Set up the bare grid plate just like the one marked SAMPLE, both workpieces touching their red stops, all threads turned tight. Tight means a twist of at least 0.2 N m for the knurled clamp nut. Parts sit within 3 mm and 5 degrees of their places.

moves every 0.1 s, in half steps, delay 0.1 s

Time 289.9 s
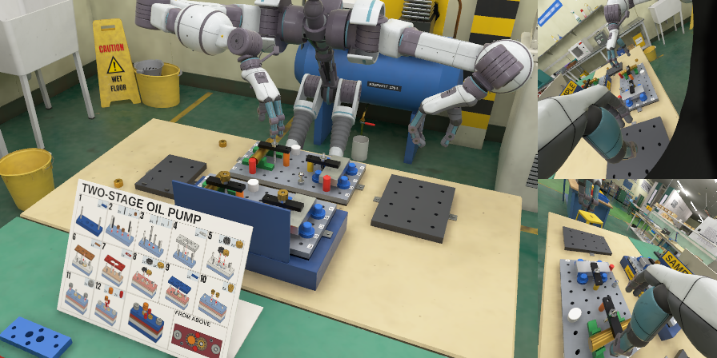C534 R497682597503600495537495407101t522497653i534617655m509620654e398625699 L609672553500600500598500481040t521472653i533412655m509412655e681651638

R458500537502484499500t500510500i500490500m500490500
R452498540500482500500t500511500i500490500m500489500
R449500542503480501500t500511500i500489500m500489500
R448500544503478501500t500511500i500489500m500489500
R448502544503478501500t500510500i500489500m500489500e471518560
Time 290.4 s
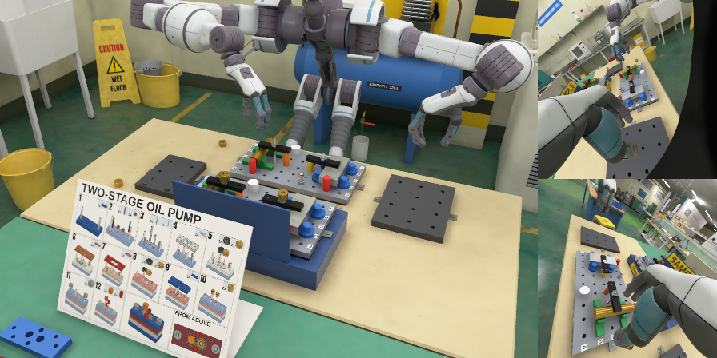C534 R486681608503600497551496414068t522513653i534600655m509602654e390629712 L609672553500600500598500481040t521472653i533412655m509412655e681651638

R446504545503476501500t500509500i500495500m500489500e474518558
R448506544503476501500t500509500i500495500m500495500e474524558
R448514544503476501500t500502500i500497500m500496500e477530555
R449518542503476501500t500503500i500497500e483526548
R449522542503476501500e483522550
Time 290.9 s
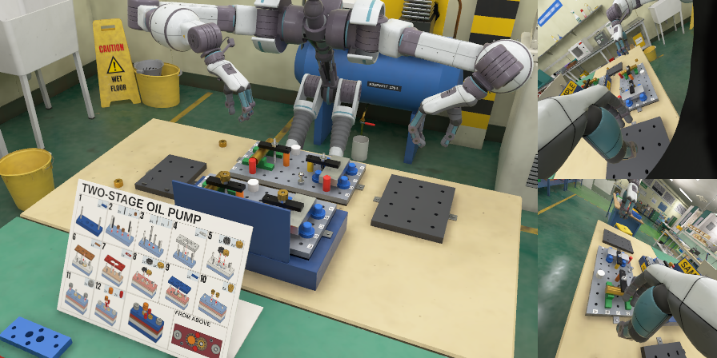C534 R472683620502600498568497426042t522526653i534589655m509589654e383635728 L609672553500600500598500481040t521472653i533412655m509412655e681652638

R454532539503478501500t500509499i500496500m500495499e486526542
R462542533501480502500t499500500i500499500m500499500e489528534
R470550525501482502500t500499500i500501500m500501500
R474552521503484501500
R481552516503486501500t500499500
